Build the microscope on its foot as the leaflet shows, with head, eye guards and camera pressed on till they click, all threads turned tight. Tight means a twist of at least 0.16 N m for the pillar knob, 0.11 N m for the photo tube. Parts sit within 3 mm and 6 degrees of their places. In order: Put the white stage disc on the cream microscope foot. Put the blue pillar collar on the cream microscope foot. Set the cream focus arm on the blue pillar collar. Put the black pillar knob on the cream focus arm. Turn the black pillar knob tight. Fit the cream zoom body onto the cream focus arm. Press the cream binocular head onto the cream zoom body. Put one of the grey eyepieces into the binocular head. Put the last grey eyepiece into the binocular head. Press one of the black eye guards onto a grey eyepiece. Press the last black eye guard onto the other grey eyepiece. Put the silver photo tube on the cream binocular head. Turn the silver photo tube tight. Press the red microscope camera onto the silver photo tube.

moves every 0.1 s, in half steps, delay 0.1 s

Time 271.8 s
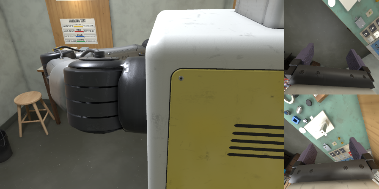C529 R620620431500600501587501450094e644603358 L514601437509600501540497408094e436555400

hold
R500496500 L500496500
R500482500e500482500 L500482500e500482500
R500466500e500464500 L500466500e500464500
R500452503e500454500 L500454503e500454500
R500448500e500454503 L500448500e500454500
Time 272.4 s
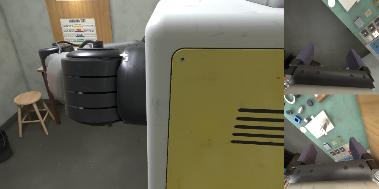C529 R620615431500600501587501450094e644599358 L514595437509600501540497408094e436551400

R500450500e500456503 L500448500e500454500
R500456500e502458501 L500456500e500456500
R500462500e500460500 L500462500e500460500
R500462500e500460500 L500462500e500462500
R500464500e500462497 L500464500e500462500
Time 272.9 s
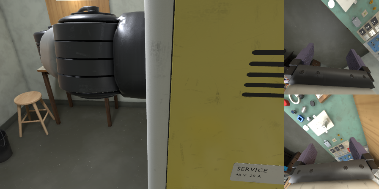C529 R620602431500600501587501450094e644587358 L514583437509600501540497408094e436539400

R500474500e498464496 L500474500e501466498
hold
hold
hold
R500496500 L500496500
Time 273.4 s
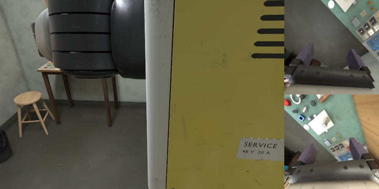C529 R620598431500600501587501450094e644580357 L514579437509600501540497408094e436533400

hold
hold
B501500502
B503500504
B505500507
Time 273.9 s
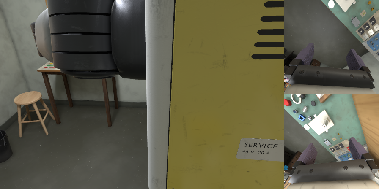C529 R620598431500600501587501451094e644580358 L513578437509600501540497408094e436533400

B506500510
B508500513
B510500516
B512500519
B515500521
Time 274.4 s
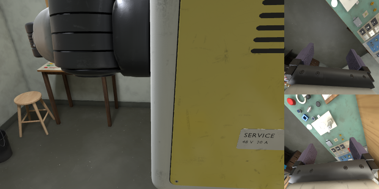C529 R614598439500600501589501455094e642580366 L507578440509600501544497410094e433533399

B517499524
B519498527
B521498529
B524498532
B527497534
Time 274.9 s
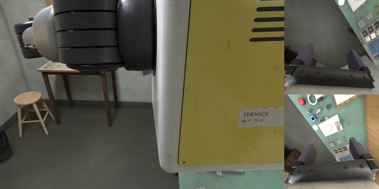C529 R602598456499600501593501464094e637580385 L496578446509600502553497415094e426533398

B529496537
B532494539
B534493541
B537491543
B540489545
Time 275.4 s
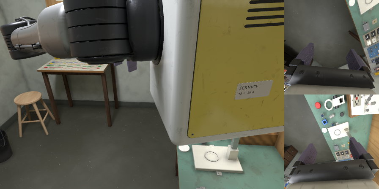C529 R583598481499600501598501478094e628580414 L479578455508600503565497424094e417533397

B543487548
B545484550
B547482551
B549479552
B551475554
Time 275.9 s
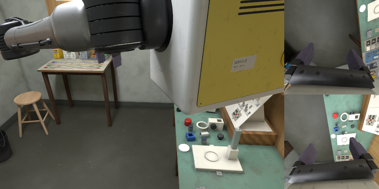C529 R558598511499600501600501497094e615580453 L461578466508600505578497437094e410533398

B553472556
B554468557
B554465558
B555462559
B555457560
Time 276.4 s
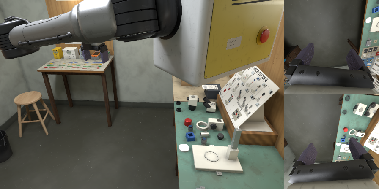C529 R530598543499600501598501518094e597580498 L445578479507600506589497455094e408533401

B554453561
B553450562
B551447562
B550444563
B548441563
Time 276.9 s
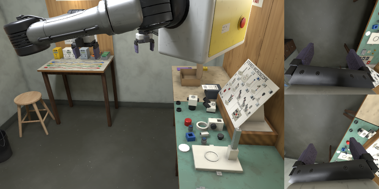C529 R500598574499600500591501540094e575580545 L432578492505600508597497477094e414533407

B544438563
B541436563
B539434563
B535433563
B531432563
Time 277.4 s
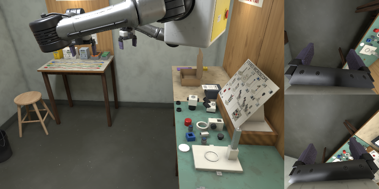C529 R472597598499600500579501561094e552580588 L426578502503600509600497501094e429533416

B528432562
B524433561
B520433561
B516434560
B513436559
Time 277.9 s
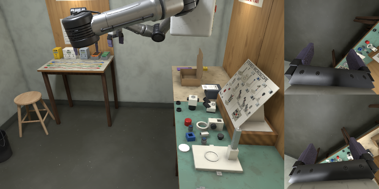C529 R451598614499600500563501578094e529580623 L428578510501600509597497525094e450533426

B509438557
B506440556
B504443555
B501446554
B499449552
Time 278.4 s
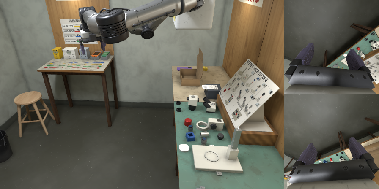C529 R436597621499600500545501589094e509580646 L436578514499600509589497545094e474533437

B497451550
B495455548
B494458547
B494462545
B493465543
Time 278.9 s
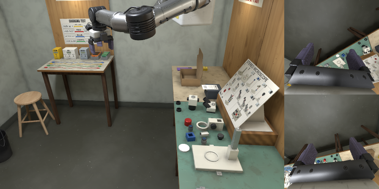C529 R428598620499600499527501596094e494580660 L448578515497600509580497561094e499533448

B491468540
B491471538
B492474536
B492477533
B492479531
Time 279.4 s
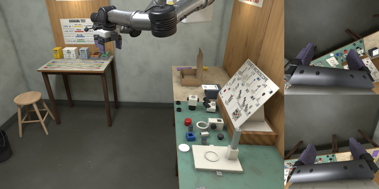C529 R424597615499600499513501599094e484580665 L459578515496600508570497572094e521533456

B493481528
B493484525
B494487523
B495489521
B495490518
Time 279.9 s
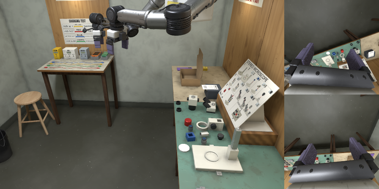C529 R423598610499600499503501600094e477580665 L468578513495600508562497578094e536533462

B495492514
B496494511
B498495509
B499496506
B499498503
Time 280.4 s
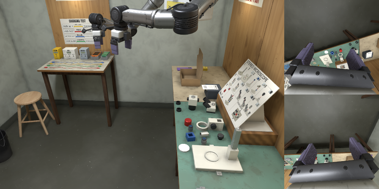C529 R423598607499600499498501600094e474580665 L473578513495600507559497581094e543533465

hold
hold
hold
hold
hold
hold
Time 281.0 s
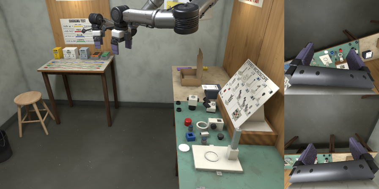C529 R423598607499600499498501600094e474580665 L473578513495600507558497581094e544533465

L499500507504498501500
L499502520510496500500
L498504534518496499500
L499504550527492498500
L497500562534488499500
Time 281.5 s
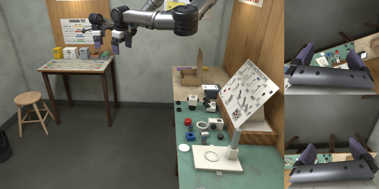C529 R423598607499600499498501600094e474580665 L473579518495598517556489582094e544535466

L498496573541486497500
L498490583549484493500
L498482590556480491500
L495470593563476488500e504558521
L492456591569472483500e509566525
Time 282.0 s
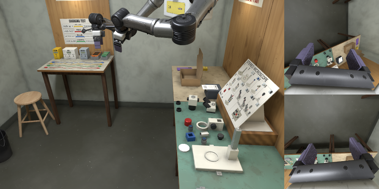C529 R423598607499600499498501600094e474580665 L472576540494582557541450576094e543544469

L490444584576468478500e512568527
L487432571581466472500e515568530
L482422555587464464500e520572533
L474416530592462458500e526576538
L466416501596462453500e532578543
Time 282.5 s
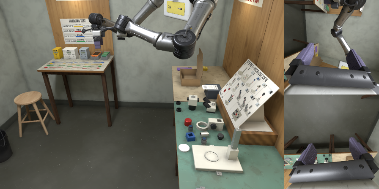C529 R423598607499600499498501600094e474580665 L468558559483524595502403525094e546562477

L461422469601464447500e540578547
L457436435606464441500e546578552
L452456409608466438500e550580560
L446480394611466437500e544580573
L444504390611464440500e536578590
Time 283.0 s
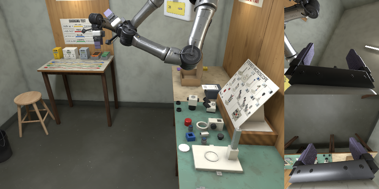C529 R423598607499600499498501600094e474580665 L457541544445457571461437432094e557582490

L450532386610466442500e533572600
L465564383610468444500e532564607
L482598381613468447500
L503626387611466450500
L519640402603462454500e532538614
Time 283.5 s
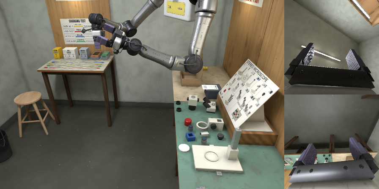C529 R423598607499600499498501600094e474580665 L448557513408460498482546413094e566600515

L535646418595458458500e524528611
L550648424591456462500e519518602
L565654424599456469500e516510579
L578654424607456478500e515506552
L586646433606454485500e515504532
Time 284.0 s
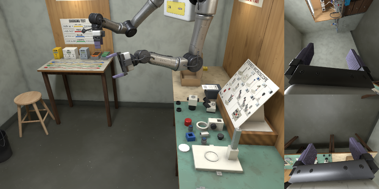C529 R423598607499600499498501600094e474580665 L461598491415520452529595489094e573607541

L591636452603454489500e514502524
L591624472596454492500e514502521
L587612490589454491500e512502517
L583594502580456492500e510502516
L578580511570458492500e512500514
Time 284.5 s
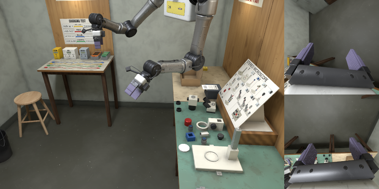C529 R423598607499600499498501600094e474580665 L485632482439569462520560578094e578608548

L572566516560462492500e510500513
L559552519552468493500e508500512
L549542518545472495500e507500508
L542532518536478493500e506500505
L533522513528482494500e505500504
